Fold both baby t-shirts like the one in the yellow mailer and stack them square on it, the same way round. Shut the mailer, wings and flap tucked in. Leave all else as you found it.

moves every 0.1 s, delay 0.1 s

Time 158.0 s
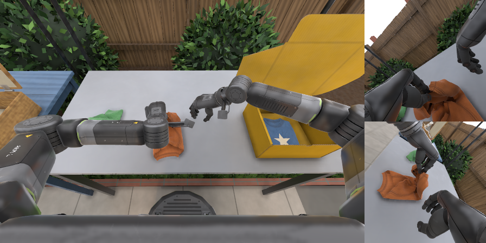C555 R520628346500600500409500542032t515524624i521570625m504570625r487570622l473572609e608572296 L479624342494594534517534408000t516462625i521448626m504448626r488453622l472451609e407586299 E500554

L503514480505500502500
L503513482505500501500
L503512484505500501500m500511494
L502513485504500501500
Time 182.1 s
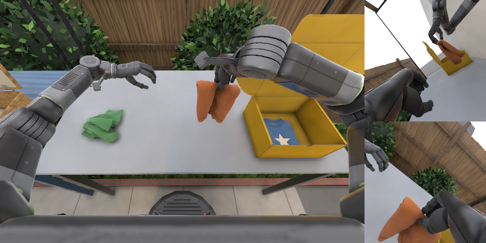C555 R530579344499599514496486599001t515533624i522549625m502549626r487547622l473549609e606560301 L465606377563577508424564490033t515477624i521429625m504429625r488428621l472426609e401578299 E500554

L511497507501502497500
hold
hold
hold
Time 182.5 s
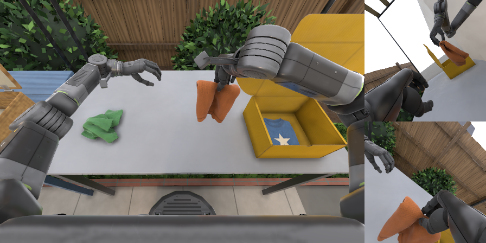C555 R530580344499599513496487599001t515533624i522549625m502549626r487547622l473549609e606560300 L470606380567574506426567493033t515477624i521429625m504429625r488428621l472426609e408579304 E500554

hold
hold
hold
hold
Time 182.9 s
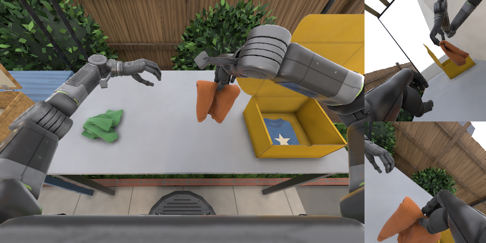C555 R530580344499599513496486599001t515533624i522549625m502549626r487547622l473549609e606560301 L470606380567574506426567493033t515477624i521429625m504429625r488428621l472426609e408579304 E500554

hold
L500499499
hold
hold
